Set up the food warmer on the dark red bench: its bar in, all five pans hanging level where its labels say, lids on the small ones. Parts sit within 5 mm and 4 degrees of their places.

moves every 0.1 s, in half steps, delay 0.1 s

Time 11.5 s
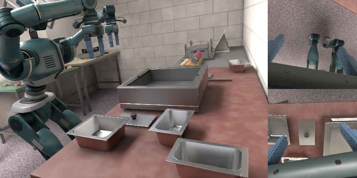C517 R457522471501600500523500597110e391479437 L466522581500600500477500403110e428481644

hold
B501501500
B503503499
B506507498
B510510497
B514514496
B516517495
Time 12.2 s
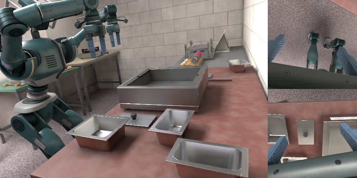C517 R459522473501600500523500597110e393479439 L469522582501600500477500403110e432481646

B519520495
B522522494
B525525493
B527527492
B529529492
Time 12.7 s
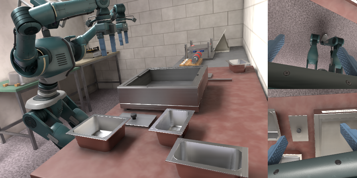C517 R471522479501600500525500597110e404479446 L483522588500600500475500403110e447481652

B530531491
B532534490
B535536490
B536536490
B537537490
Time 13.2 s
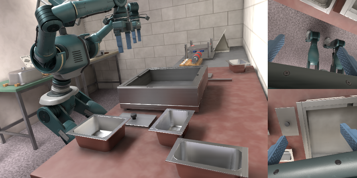C517 R489522488501600500529500596110e422479458 L506522596500600500471500404110e472481662

B537538489
B538538489
B538538489
B537538489
B536537489
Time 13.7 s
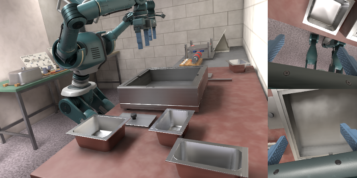C517 R512522497501600500533500595110e443479470 L533522605500600500467500406110e502481672

B536537490
B535536490
B534534490
B532533491
B530531492
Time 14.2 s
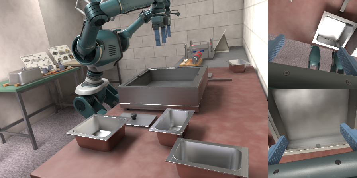C517 R534522506501600500536500593110e463479481 L559522613500600500463500407110e530481681

B528529492
B527527492
B524524493
B521521494
B518518495
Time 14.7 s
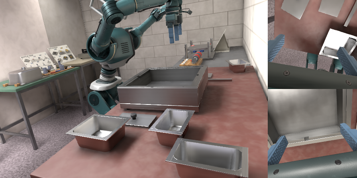C517 R551522512501600500539500592110e480479489 L579522618500600500461500408110e553481687

B515515496
B512512496
B508509497
B505506498
hold
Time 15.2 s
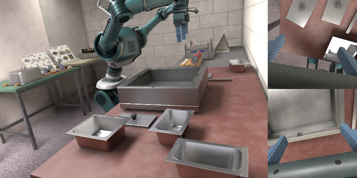C517 R560522515501600500541500591110e488479493 L590522620500600500459500409110e564481689

hold
hold
R502500514500500500460
R504500532500500500460
R509500560500500500460
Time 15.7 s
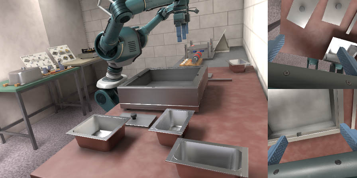C517 R560522516501600500541500591105e489479494 L590522620500600500459500409110e565481690

R511500580500500500460
R513500586500500500460e532480534
R510500579500500500460
R506500559500500500466
R506502544
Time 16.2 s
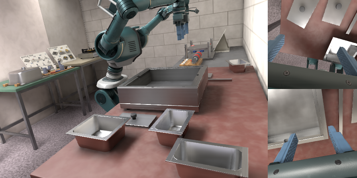C517 R563522536501600499541500591060e496475501 L590522620500600500459500409110e565481690

R508512552
R509526568
R510552577e536502533
R510578572e539512530
R508600558e540526521
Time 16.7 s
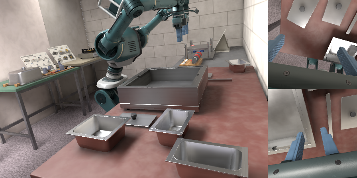C517 R565528552500600499541500591035e504475508 L590522620500600500459500409110e565481690

R506610544e540534513
R503614535502500499500e539540511
R501612531e538542513
R502604527e536542516
R503590524e533538517
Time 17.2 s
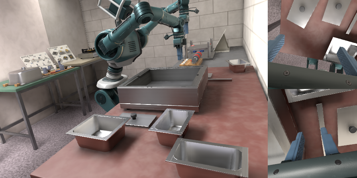C517 R567558565500600500541500591035e515484513 L590522620500600500459500409110e565481690

R502566518
R501540510
R501516504
hold
R500500500
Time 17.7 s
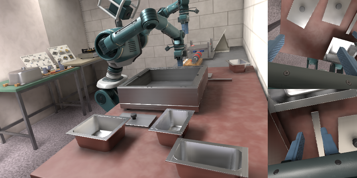C517 R567574569500600500541500591035e521491516 L590522620500600500459500409110e565481690

hold
R501500497
R511504494501502502500
R525510488
R546520479500502500500
R564530471
R576534468500504500500
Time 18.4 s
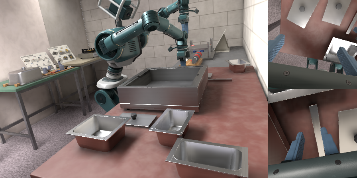C517 R573576566500600500542500591035e523495517 L590522620500600500459500409110e565481690

R580534466
R577534465499504498500
R569530467499504498500
R553522477
R536514487
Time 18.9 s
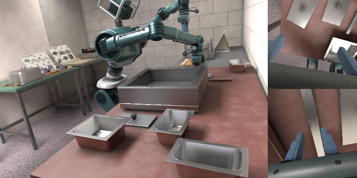C517 R593585557499600501545500589035e530509524 L590522620500600500459500409110e565481690

R517506495
R506502498
hold
hold
R500510500498502501500
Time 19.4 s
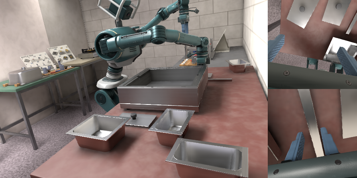C517 R598587555500600501545500589035e531512527 L590522620500600500459500409110e565481690

R502522499e503508510
R503528501e503512510
R501524502499500498465e501510502
R500518500e500508500
R499512498e500504500
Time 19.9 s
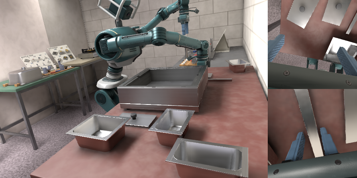C517 R598593555500600499546500589024e532515528 L590522620500600500459500409110e565481690

R500506500
R499506498
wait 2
R499496496501498502500
R496482495
R491450490
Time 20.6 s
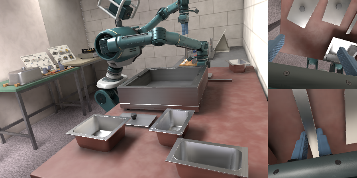C517 R598593555500600500546500589019e532515528 L590522620500600500459500409110e565481690

R480422483
R468406472
R459400463501498502500
R453400458
R448404456501498502500e447432452
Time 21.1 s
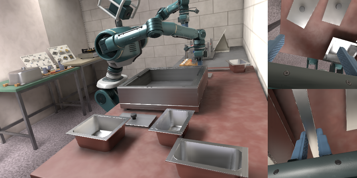C517 R592573549500600500545500589019e526501518 L590522620500600500459500409110e565481690

R442412449e439440448
R433424442e431456440
R424442432501498502500e421466435
R418460427e414476435
R413478425e410488436
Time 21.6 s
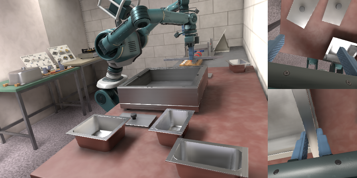C517 R575551534500600500543500590019e508487502 L590522620500600500459500409110e565481690

R410490422e405500438
R410496422501498502500e402508443
R413498425e403516451
R419498431e408520460
R428500437498498501500e419522469
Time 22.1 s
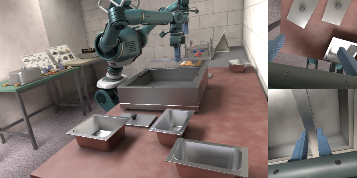C517 R551548514500600501542500591019e482487486 L590522620500600500459500409110e565481690

R448500456
R468500472
R488500487501500502500
R496500495
hold
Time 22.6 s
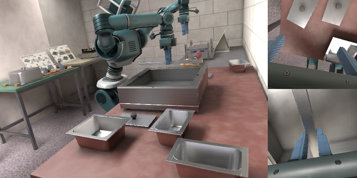C517 R539548503499600500541500591019e467492481 L590522620500600500459500409110e565481690

hold
R497512503499500496500
R492526507498500492500
R486540509495500491500
R485550511494500489500
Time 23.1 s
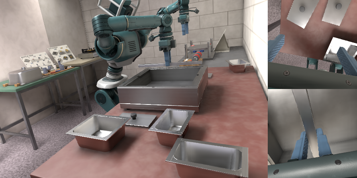C517 R537552504503600499542500591019e465494480 L590522620500600500459500409110e565481690

R490546507
R493534504
R493518504
R489508506
R490508503501500502500e496498501
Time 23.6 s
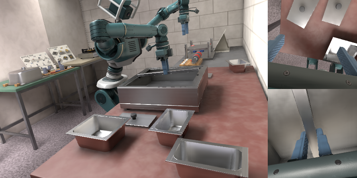C517 R535561505506600497541500591019e463498479 L590522620500600500459500409110e565481690

R496514501502500506500
R498514501504500507500
R497512499504500505500
R497508497501500504500e503516495
R495508491
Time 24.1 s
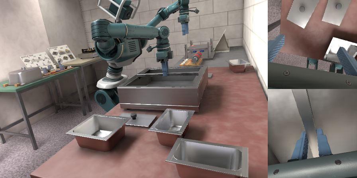C517 R534563506502600500542499591019e464498479 L590522620500600500459500409110e565481690

R494510489
R494510489
R499506492
R501508491
R505508496
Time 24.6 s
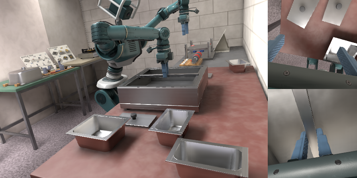C517 R534565505501600500542499591019e464500478 L590522621500600500459500409110e565481690

R504504501
R504502507
R503500510
R499502503
R495504497
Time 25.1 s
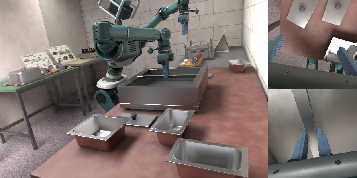C517 R535566505500600499542501591019e466500478 L590522620500600500459500409110e565481689

R495506497
R500506500
R500506500
hold
hold
R500506500501500502517
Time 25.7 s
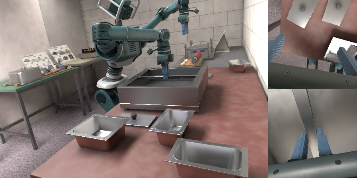C517 R534567505501600499542500591019e465501478 L590522620500600500459500409110e565481690

hold
R500502500
hold
hold
hold
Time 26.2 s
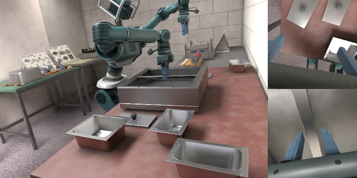C517 R534567505500600500542500591036e465501478 L590522620500600500459500409110e565481690

R500484500
R499468498
R491458486500510500500
R480456471500522500540
R468468453500538500540
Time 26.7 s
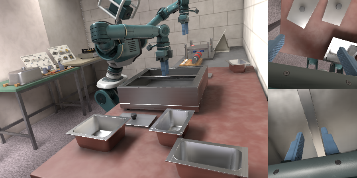C517 R533560503500600500547500589038e463500478 L590522620500600500459500409110e565481690

R463482443500552500540
R459490437500558500535
R459492436500558500500
R459492437498558501500
R459492436498560501500
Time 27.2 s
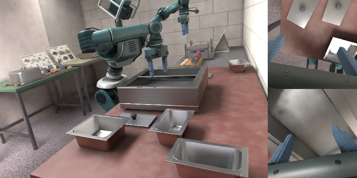C517 R522556486501600500583499555083e449505477 L590522620500600500459500409110e565481690

R457492436501558502500
R457490436501558502500
R459490437498558501500
R459492437498558501500
R459492437498558501500
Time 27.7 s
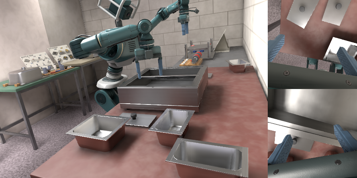C517 R509553467501600500600499497086e437514479 L590522620500600500459500409110e565481690

R459492437498558501500
R463494443500552500500
R467496450500546500500
R469502455501540502500
R472508458498536501500
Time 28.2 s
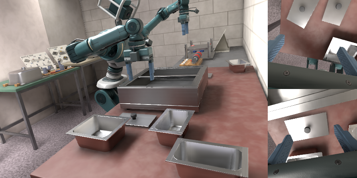C517 R500552453501600500589500454086e433517480 L590522620500600500459500409110e565481690

R470516453498544501500
R463522444500554500500
R460524441500558500500
R460526439498558501500
R460528441498556501500
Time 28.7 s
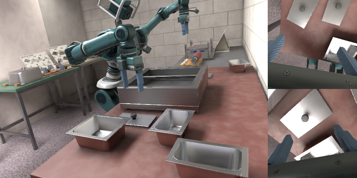C517 R490557437501600500553500415086e431519481 L590522620500600500459500409110e565481690

R460528441498558501500
R460528441498558501500
R460528441498558501500
R460526439500558500500
R462526439500558500500
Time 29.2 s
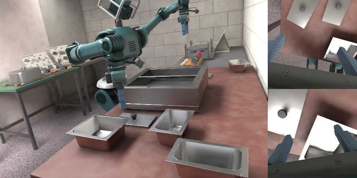C517 R480565423500600500505500400086e432519480 L590522620500600500459500409110e565481690

R462526441498556501500
R463526444498554501500
R469522455498544501500
R479514467498530501500
R490506482498516501500
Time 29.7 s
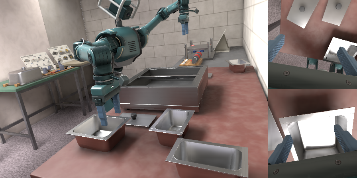C517 R470571408501600501458501409086e440516478 L590522620500600500459500409110e565481690

hold
hold
hold
hold
R495506504
R485514507
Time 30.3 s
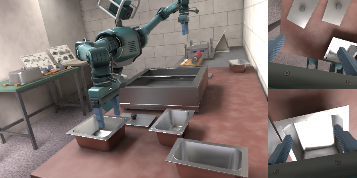C517 R470572407500600500454500411086e443516477 L590522620500600500459500409110e565481690

R471528514500502500500
R462540518
R466550517
R476554512
R487544506
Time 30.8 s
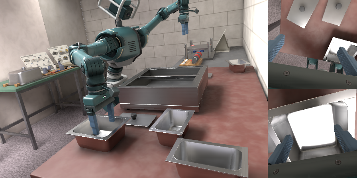C517 R462580410500600500453500411086e433519480 L590522620500600500459500409110e565481690

R494528502500500500522
R500516500
R500512500
hold
hold
